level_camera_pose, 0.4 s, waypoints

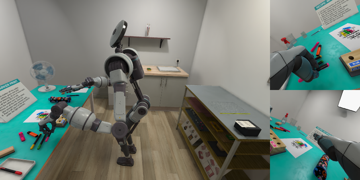R -669 705 1288, -40 89 -23, -81 -46 -37, 36, tips 74 128 92, 38 178 119, 6 189 126. L -622 740 782, -2 100 6, 98 1 20, 7, tips 21 -43 153, 33 -70 155, 9 -71 155. Base. Camera 810, 2 42 91, 100 -5 0
R333676572460589477419454463036t500500500i500500500m500500500 L345685445498600506598501520007t500500500i500500500m500500500 B500500500

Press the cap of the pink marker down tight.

R333676572460589477419454463035t499500500 L343670469485585551597503524000t501489497i499505498m500505498
